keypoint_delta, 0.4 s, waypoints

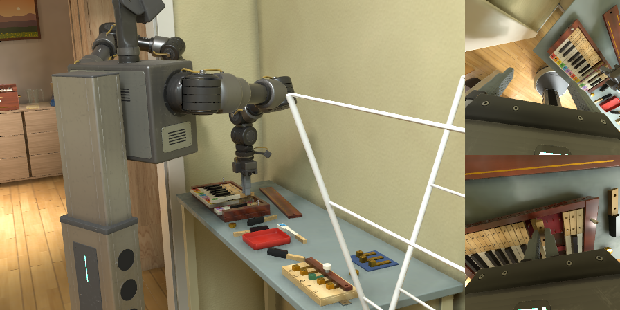R 22 612 2094, 0 100 0, 37 0 -93, 11. L -219 379 2292, 0 100 0, 78 0 -63, 110. Base. Camera 677, -1 22 98, 100 5 0

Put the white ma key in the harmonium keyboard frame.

R499507499505500491497500511 L500500500 B500500500
